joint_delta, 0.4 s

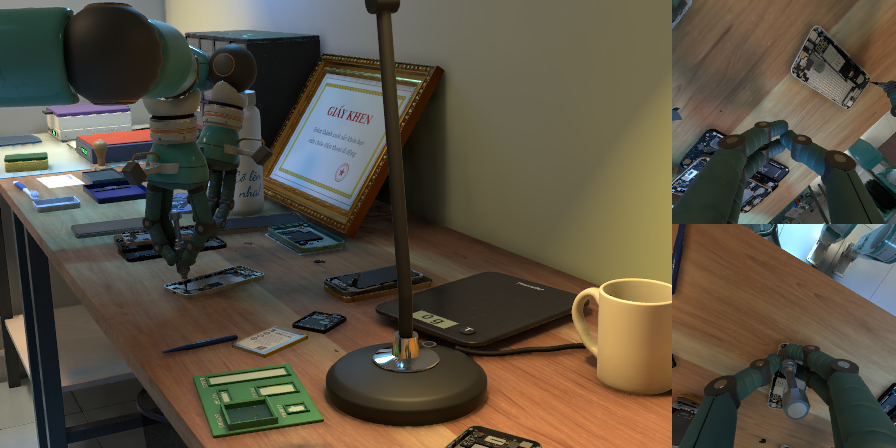R joints 106 58 -78 104 90 -83 -51, 502 -127 64, 0 0 -100, -50 87 0, 4, tips 0 -11 145, 12 9 146, -12 12 146. L joints 108 27 -70 47 -81 95 -95, 581 20 57, -28 -12 -95, -70 -65 29, 0, tips 0 4 144, 12 -4 147, -12 -5 146. Torso joints 383. Base. Camera 172 -1256 391, 43 87 -25, 90 -45 -2

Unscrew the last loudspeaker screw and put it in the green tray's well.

R497498499498497502499496t500516492i500492497m500484492 L500499500498500500499500t500498500i500502499m500501500 B500500500
